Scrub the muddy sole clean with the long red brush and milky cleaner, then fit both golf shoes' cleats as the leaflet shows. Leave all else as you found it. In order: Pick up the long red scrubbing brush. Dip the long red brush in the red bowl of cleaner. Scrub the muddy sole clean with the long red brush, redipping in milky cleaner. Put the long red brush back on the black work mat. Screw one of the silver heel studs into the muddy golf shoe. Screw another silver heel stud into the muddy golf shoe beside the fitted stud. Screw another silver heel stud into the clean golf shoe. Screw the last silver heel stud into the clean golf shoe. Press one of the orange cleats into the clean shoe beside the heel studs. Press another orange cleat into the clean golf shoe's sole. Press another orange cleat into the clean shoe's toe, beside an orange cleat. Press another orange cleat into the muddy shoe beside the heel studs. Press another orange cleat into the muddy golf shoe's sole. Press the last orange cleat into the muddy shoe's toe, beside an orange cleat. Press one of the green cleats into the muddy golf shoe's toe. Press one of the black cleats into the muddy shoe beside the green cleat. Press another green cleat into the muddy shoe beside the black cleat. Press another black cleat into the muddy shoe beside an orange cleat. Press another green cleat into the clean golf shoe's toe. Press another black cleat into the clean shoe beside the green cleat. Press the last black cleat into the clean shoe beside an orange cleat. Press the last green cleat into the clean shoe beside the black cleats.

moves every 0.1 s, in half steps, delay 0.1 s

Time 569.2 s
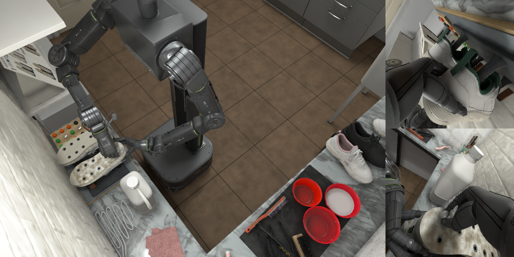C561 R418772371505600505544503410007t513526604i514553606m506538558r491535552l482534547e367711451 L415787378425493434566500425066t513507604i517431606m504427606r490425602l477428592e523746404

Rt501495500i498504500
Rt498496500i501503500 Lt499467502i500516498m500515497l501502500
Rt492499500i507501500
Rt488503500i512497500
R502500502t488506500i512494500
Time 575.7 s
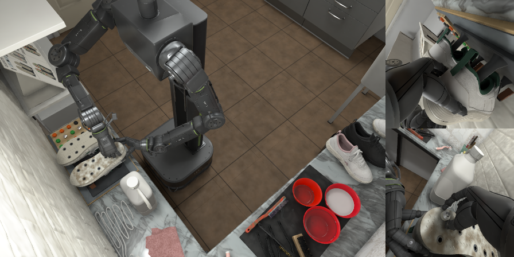C561 R418772371505600506544503410005t500526605i525551606m506538558r491535552l482534547e368711451 L415787378425493434566500425066t513507604i518431606m503427606r490425602l477428592e523746404

Rt508512498i494488497
Rt510513498i493486496
Rt511507499i495491497
hold
hold
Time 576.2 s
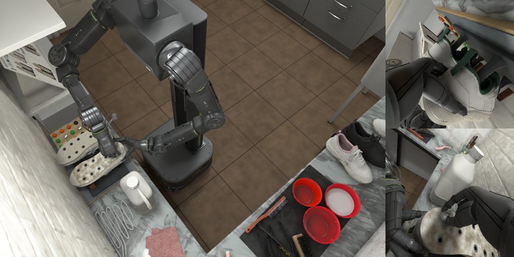C561 R418772371505600505544503410001t504530605i522548606m506538558r491535552l482534547e368711451 L415787378425493434566500425066t513507604i518431606m503427606r490425602l477428592e523746404

hold
hold
hold
Ri496490496
Rt509509498
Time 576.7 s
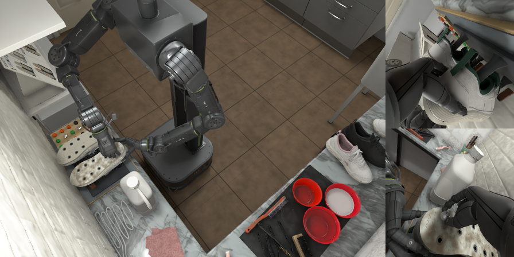C561 R418772371505600505544503410001t505529605i522549606m506538558r491535552l482534547e368711451 L415787378425493434566500425066t513507604i518431606m503427606r490425602l477428592e523746404

hold
Rt505510497i497491496
Rt500503499i501498498
Rt496498500i503503500
Rt497496500i502504500
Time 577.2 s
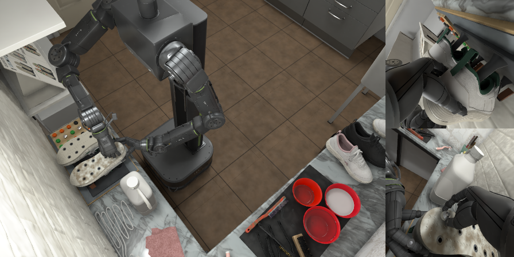C561 R418772371505600506544503410003t503529604i523550605m506538558r491535552l482534547e368711451 L415787378425493434566500425066t513507604i518431606m503427606r490425602l477428592e523746404

Rt501495500i498505500
Rt507494500i494505500
Rt510495500i490504500
Rt499500500i501500500
Rt501500500i499501500m500499502r500500501
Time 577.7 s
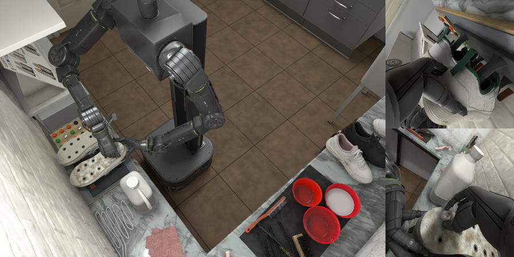C561 R418772371505600506544503410012t509522605i516556606m506538558r491535552l482534547e368711451 L415787378425493434566500425066t513507604i518431606m503427606r490425602l477428592e523746404

Rt503499500i496501500m500499504r500500502l500500501
hold
Rt505507500i495498500m500499503r500499503l500499503
Rt502506500i499494500
hold
